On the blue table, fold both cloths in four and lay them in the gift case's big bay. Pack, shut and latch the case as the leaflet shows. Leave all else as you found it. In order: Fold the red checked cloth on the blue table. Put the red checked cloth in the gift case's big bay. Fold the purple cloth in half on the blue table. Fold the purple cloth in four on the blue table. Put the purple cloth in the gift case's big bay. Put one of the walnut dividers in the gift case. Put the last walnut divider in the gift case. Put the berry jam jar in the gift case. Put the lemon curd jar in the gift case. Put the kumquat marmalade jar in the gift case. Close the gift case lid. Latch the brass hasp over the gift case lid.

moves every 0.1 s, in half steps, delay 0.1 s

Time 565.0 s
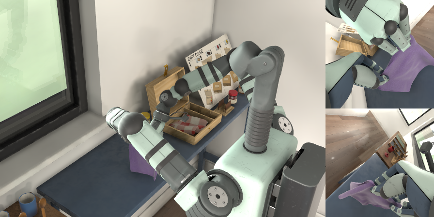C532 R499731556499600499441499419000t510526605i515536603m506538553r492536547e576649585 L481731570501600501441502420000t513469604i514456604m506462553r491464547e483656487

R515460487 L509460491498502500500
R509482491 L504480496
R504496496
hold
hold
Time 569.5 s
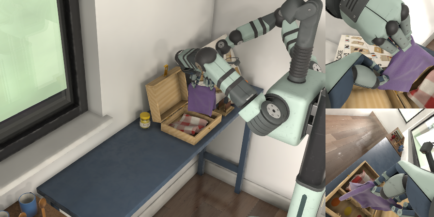C532 R563725659499600499439499421000t510526605i515536603m506538553r492536547e641646688 L545725673501600501439502421000t514469604i514456604m506462553r491464547e546653589

hold
hold
hold
hold
hold
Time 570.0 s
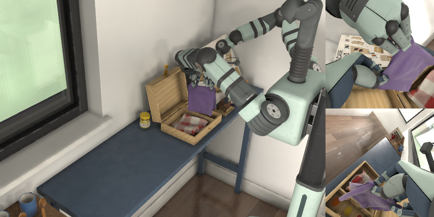C532 R563725659499600499439499420000t510526605i515536603m506538553r492536547e641646688 L545725673501600501439502421000t514469604i514456604m506462553r491464547e545653589

hold
hold
hold
hold
R498512498 L496512496
R492526497500498500500 L489528495500498500500
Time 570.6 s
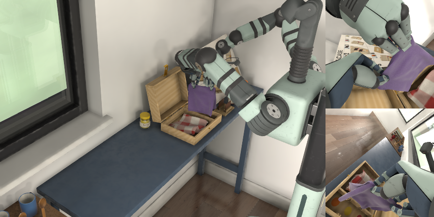C532 R563726659499600499439499420000t510526605i515536603m506538553r492536547e640646688 L545726673501600501439502421000t514469604i514456604m506462553r491464547e545653589

R483546492500496500500 L483546492500496500500
R478560484 L476560482
R473568470 L473568468
R466570457 L468568457
R461572445 L461568445
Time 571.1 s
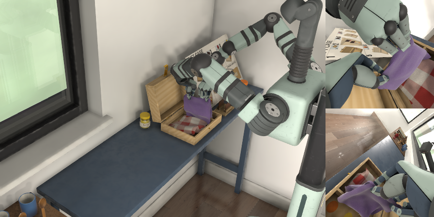C532 R557741655500600498441498419000t510526605i515536603m506538553r492536547e631652688 L539741668501600501440501420000t514469604i514456604m506462553r491464547e542659589

R456572440 L458570440
R456566440 L458564440
R456558442 L461556443
R461546447 L465544449
R468536455e458540476 L472534456
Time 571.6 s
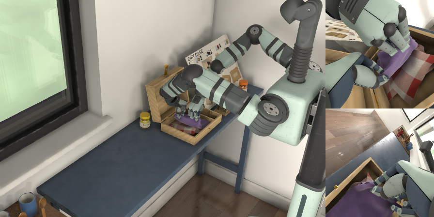C532 R544760638500600498441499419000t510526605i515536603m506538553r492536547e609666680 L526760651501600501440502420000t513469604i514456604m506462553r491464547e533668582

R479524468e472532484 L481524468
R488514481 L488512479
R495506490 L495504490
hold
R502498500
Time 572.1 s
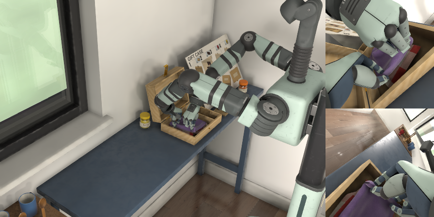C532 R541764633499600498441498419000t510526605i515536603m506538553r492536547e605671678 L523764646501600501440502420000t513469604i514456604m506462553r491464547e531670580

hold
hold
L502498498
hold
R502498502
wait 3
Rt503512497i501495498m500500501 Lt500493498i501505499
Rt503506499i499504501m500499504r500499504 Lt500499499i500498500m500501503r500501503
Rt503499499i498515502m500499507r500497506 Lt499505500i499491501m500501507r500501504
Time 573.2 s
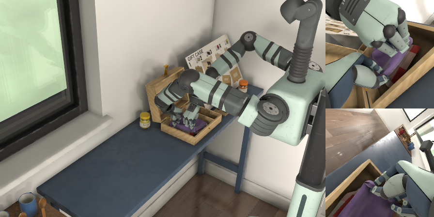C532 R541764633499600498441498419000t510526605i515537603m506538553r492536547e605671678 L523764646501600501440501420000t513469604i514456604m506462553r491464547e531670580

Rt503497500i497519503m500501506r500497506 Lt499508500i498489501m500501508r500503506
Rt502495500i497521501m500500505r500499505 Lt499508501i498490501r500501506
Ri499509500m500500502r500501503 Li499495500
Ri500502499 Lt500502500i500498500m500500501
Rm500500501
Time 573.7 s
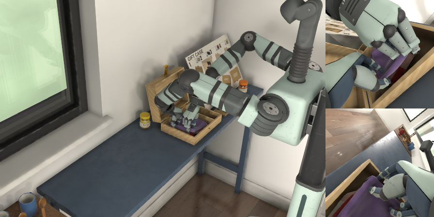C532 R541764633499600498441498419011t513523604i513556605m506537561r492534555e605671678 L523764646501600501440501420011t512477604i513444605m506464562r491466555e531670580

Ri500499500
hold
R504488500t500501500 L502488500
R504470498 L502472500
R504454498 L504456500
R504444498 L504444498
R502446500 L502444498
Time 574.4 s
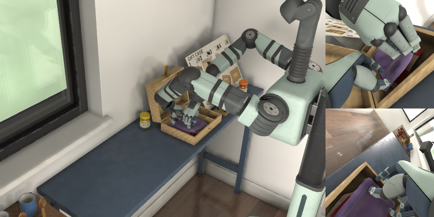C532 R541758633499600498441498419011t513523604i513556606m506537562r492534555e607667678 L523758646501600501440501420011t512477604i513444605m506464562r491466555e531666579

R502454500 L502454500
R502468500 L502470500
hold
hold
hold
